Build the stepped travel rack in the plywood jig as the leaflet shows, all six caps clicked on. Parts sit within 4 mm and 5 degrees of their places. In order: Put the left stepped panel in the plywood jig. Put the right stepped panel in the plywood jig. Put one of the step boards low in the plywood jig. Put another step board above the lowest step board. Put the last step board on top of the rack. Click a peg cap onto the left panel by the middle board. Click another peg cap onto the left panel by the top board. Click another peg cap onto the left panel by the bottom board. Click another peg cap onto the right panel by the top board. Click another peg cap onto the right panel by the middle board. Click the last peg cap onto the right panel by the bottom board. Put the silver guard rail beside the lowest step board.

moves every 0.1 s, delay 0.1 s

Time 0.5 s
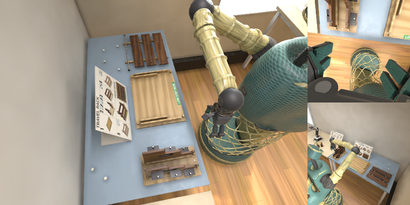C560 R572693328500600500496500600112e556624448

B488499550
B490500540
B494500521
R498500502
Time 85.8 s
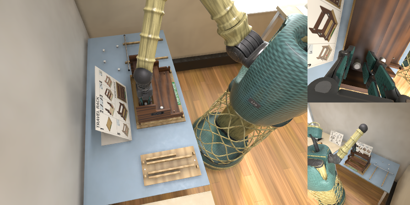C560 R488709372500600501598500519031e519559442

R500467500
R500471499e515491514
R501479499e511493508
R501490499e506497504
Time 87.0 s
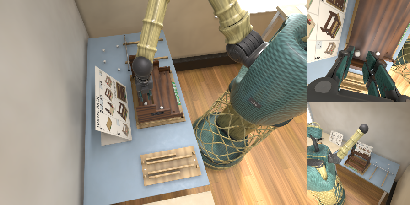C560 R488694370500600501598500520031e526555450

R502499499 B481499530
B476499537
B472499541
R501499500 B468499547
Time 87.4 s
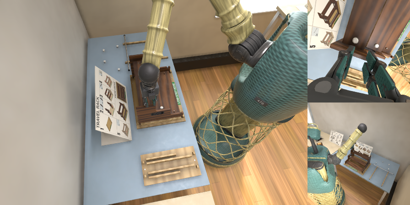C560 R496694361500600501596500528031e527555444

B464498553
R501499499 B460498559
B458498562
R501499500 B455497567
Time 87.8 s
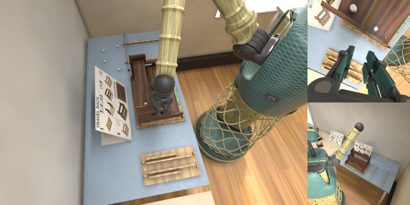C560 R513694346500600501590500543031e530555433

B452497571
R501500499 B450496573
B448496577
B446496579
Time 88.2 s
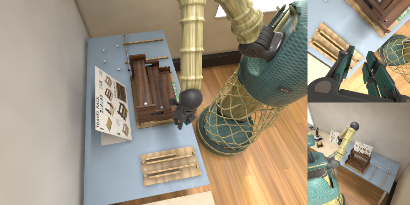C560 R538694331499600501579500561031e537555419

B444496581
B443495583
B443495584
B442495584
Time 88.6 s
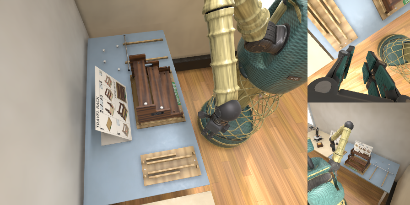C560 R571694320499600501562500579031e548555405

B443495583
B443495583
B444495581
B445495581
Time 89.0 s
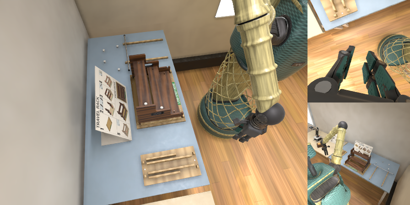C560 R607694318499600500540500592031e563555394

B446496579
B448496575
B450496573
B452496569
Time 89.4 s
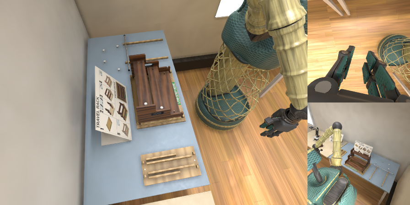C560 R640694325499600500517500599031e579555388

B455497565
B459497560
R499500500 B462497556
B465497550
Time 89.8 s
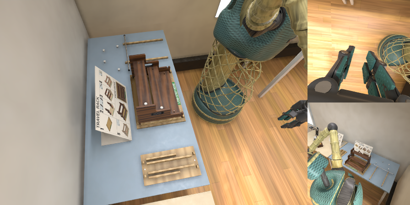C560 R665694336499600500496500600031e593555386

B469498543
B473498537
R499500500 B477498531
B481499524
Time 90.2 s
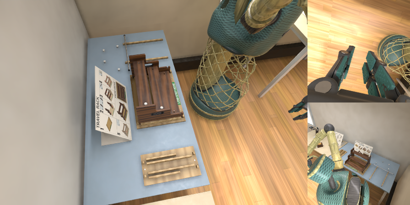C560 R682694347499600500482500598031e604555386

B486499517
R499500500 B490499513
B495499508
R500500500 B499499502
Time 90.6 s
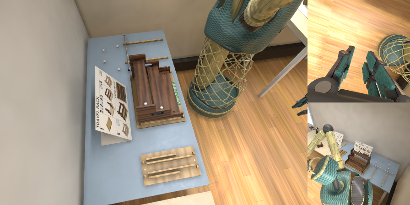C560 R688694353499600500476500597031e607555387

B500499497
B500499492
B500499485
B501499478
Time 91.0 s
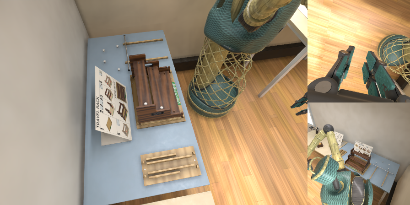C560 R686694353499600500477500597031e605555388

R499500500 B501499471
B500499466
B500499460
R500499501500501500500 B500499453
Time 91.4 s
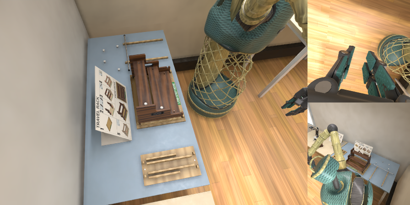C560 R671694352499600500485500599031e594555394

R500499501 B499499448
B499499443
R499499501 B500499439
B500499435
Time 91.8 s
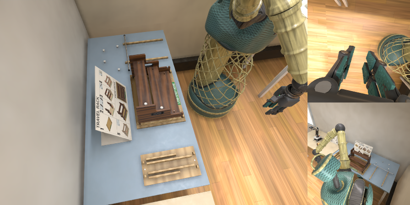C560 R645694353499600500501500600031e575555407

R500500500 B499499431
B499499426
B499499424
B499499420
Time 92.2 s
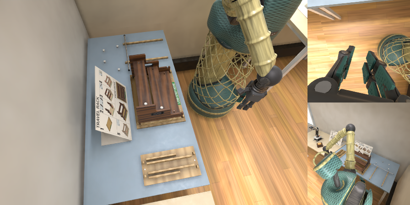C560 R611694361499600500522500598031e553555428

B499499418
B499499417
B499499416
B499498414
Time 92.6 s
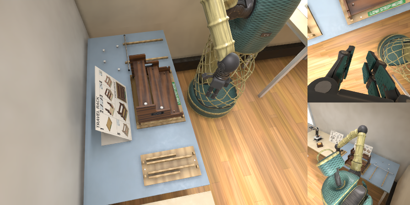C560 R573694380499600501545500590031e534555459

R500499501 B499498414
B498498414
B498498414
B499498414
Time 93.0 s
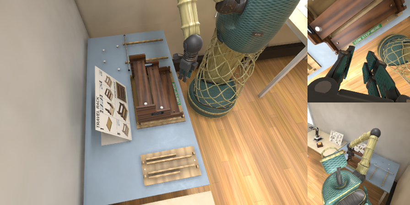C560 R540694409499600501566500575031e522555495

B500498415
B499498418
B499498421
B499498422
